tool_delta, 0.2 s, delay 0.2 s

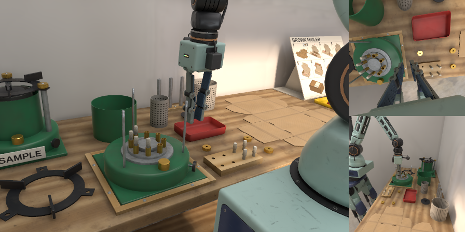R 66 268 664, -3 100 2, 79 1 62, 22. Base. Camera 398, 2 39 92, 100 -5 0

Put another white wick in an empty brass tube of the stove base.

R450577519498502500500 B500500500
